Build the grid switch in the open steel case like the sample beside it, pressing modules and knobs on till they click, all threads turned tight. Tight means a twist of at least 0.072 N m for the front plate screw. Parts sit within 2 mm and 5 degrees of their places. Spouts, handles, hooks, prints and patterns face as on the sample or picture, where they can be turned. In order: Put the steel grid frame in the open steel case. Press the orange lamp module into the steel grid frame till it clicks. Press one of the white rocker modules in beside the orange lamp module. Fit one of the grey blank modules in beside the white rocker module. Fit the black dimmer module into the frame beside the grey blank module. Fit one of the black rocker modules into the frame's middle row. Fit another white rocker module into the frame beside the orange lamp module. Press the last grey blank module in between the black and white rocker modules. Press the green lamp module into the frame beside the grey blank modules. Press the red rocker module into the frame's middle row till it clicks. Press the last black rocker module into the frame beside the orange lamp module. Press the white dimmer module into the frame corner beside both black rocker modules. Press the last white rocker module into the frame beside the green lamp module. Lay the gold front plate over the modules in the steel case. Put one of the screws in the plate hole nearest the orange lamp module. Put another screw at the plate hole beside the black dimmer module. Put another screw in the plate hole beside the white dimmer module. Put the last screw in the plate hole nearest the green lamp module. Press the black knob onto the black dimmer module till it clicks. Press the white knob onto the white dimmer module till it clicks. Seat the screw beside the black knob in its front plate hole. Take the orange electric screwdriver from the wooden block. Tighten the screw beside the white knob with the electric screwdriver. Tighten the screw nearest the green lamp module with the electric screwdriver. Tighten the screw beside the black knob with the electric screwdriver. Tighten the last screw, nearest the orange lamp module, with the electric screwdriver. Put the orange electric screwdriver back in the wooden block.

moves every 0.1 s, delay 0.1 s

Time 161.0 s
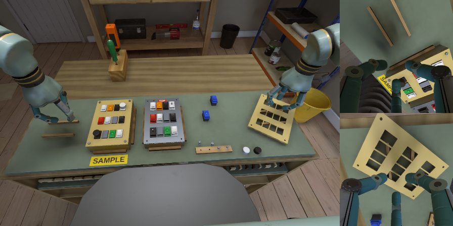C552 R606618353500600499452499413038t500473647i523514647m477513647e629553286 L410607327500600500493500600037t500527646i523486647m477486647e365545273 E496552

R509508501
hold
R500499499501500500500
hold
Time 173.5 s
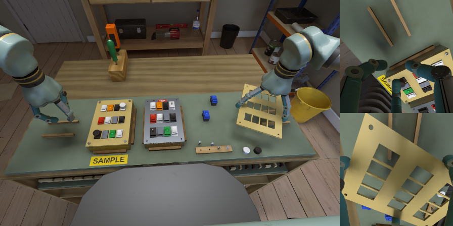C552 R578616349500600504465504406142t500411642i580544641m422544642e624554294 L410607327500600500493500600037t500527646i523486647m477487647e365545273 E496552

R419498497499488500500i481494507
R419498497499488500500t500504502
R419498497500488501500i482494507
R420498497500489501500
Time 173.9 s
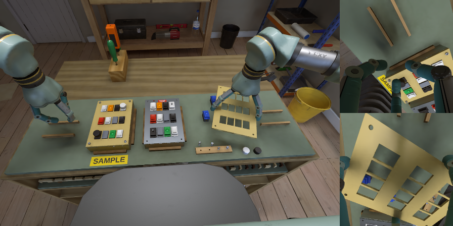C552 R554617348500600503477503403142t500411642i579544641m422544642e610555308 L410608327500600500493500600037t500527646i523486647m477486647e365545273 E496552

R420499497500489501500i482495507
R420499497499489500500
R420499497499488500500
R420498497499488500500
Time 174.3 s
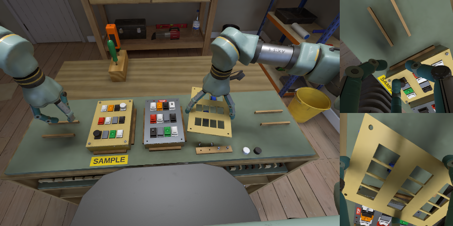C552 R530617347499600502488502401142t500411642i579544641m422544642e592556319 L410608327500600500493500600037t500527646i523486647m477486647e365545273 E496552

R420498497499489500500
R422498497500489500500t500504501m518495506
R426500497500490500500
R441506498500491500500i481495507
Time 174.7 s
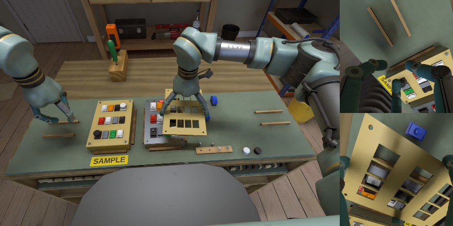C552 R505617347499600501500501400142t500410642i579544641m422544642e571556326 L410608327500600500493500600037t500527646i523486647m477486647e365545272 E496552

R457514498
R476521498500496501500
R489524498
R497518499
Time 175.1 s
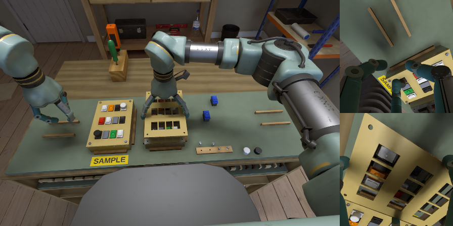C552 R492621346500600501507501400142t500411641i579544641m422544642e560559327 L411608327500600500493500600037t500527646i523486647m477486647e366545273 E496552

hold
hold
hold
hold
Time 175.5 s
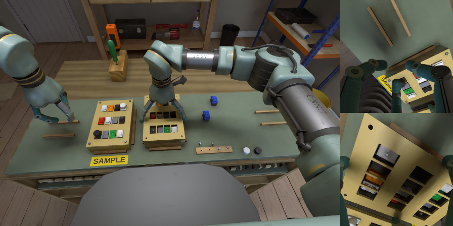C552 R491625346499600501508501400142t500411641i579544641m422544642e560561327 L411608327500600500493500600037t500527646i523486647m477486647e366545272 E496552

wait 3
R502499499
R503499499m519496507
hold
hold
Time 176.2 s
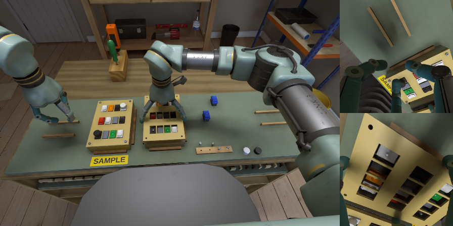C552 R491625346499600501508501400142t500411641i579544641m422544642e560561327 L410608327500600500493500600037t500527646i523486647m477486647e366545273 E496552

hold
R501498499i480495507
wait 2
R501498499499500499500
R500499500t500503502
R500501500498501499500
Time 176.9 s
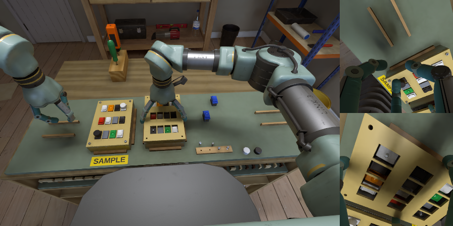C552 R492625346499600501508501400142t500411641i579544641m422544642e560561327 L410608327500600500493500600037t500527646i523486647m477486647e366545273 E496552

R500504500
R501506499
R501508499
R501508498m519495507
